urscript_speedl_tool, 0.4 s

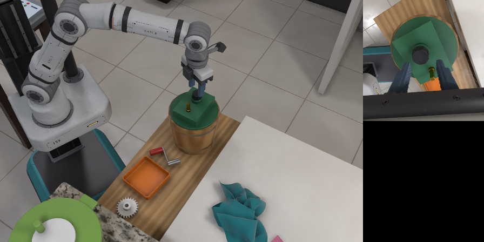R 28 1024 907, -1 100 0, 57 0 -82, 42. Camera 1306, -2 80 60, 100 2 0

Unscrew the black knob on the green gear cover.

speedl(in_tool([0.006, -0.002, 0.001, 0.00, 0.00, 0.00]), a=5)
rq_move(157)
